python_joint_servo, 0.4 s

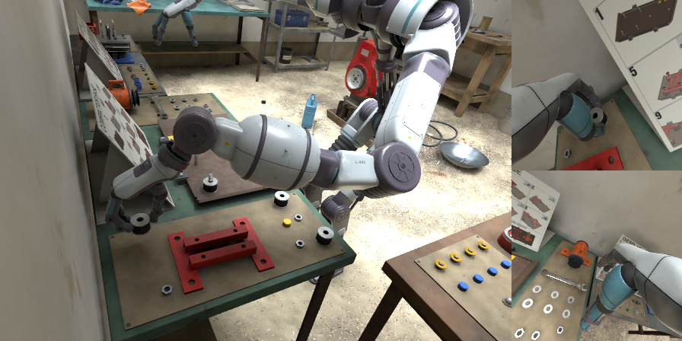R joints 65 86 -35 122 63 -67 47, 627 -466 258, 0 0 -100, 99 -15 0, 119, tips 21 -14 152, 30 130 154, 6 130 155. L joints 74 34 -37 79 35 -70 24, 917 291 77, 0 0 -100, -100 1 0, 33, tips 22 -31 153, 34 -84 154, 9 -86 154. Torso joints 450. Base. Camera 978 856 608, -42 -70 -57, -89 44 12
right.servo_j([1.127, 1.507, -0.613, 2.129, 1.103, -1.178, 0.818])
right.gripper.move(0.119)
right.move_thumb(0.021, -0.014, 0.152)
right.move_index(0.030, 0.130, 0.154)
right.move_middle(0.006, 0.130, 0.155)
left.servo_j([1.286, 0.588, -0.648, 1.375, 0.618, -1.219, 0.414])
left.gripper.move(0.033)
left.move_thumb(0.022, -0.031, 0.153)
left.move_index(0.034, -0.084, 0.154)
left.move_middle(0.009, -0.086, 0.154)
torso.move(0.450)
base.move(0.000, 0.000, 0.000)

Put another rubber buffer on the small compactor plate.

right.servo_j([1.124, 1.506, -0.616, 2.128, 1.100, -1.176, 0.819])
right.move_thumb(0.021, -0.013, 0.152)
left.servo_j([1.185, 0.727, -0.608, 1.658, 0.660, -1.322, 0.518])
left.gripper.move(0.018)
left.move_thumb(0.023, -0.045, 0.150)
left.move_index(0.033, -0.077, 0.153)
left.move_middle(0.009, -0.079, 0.152)
torso.move(0.452)
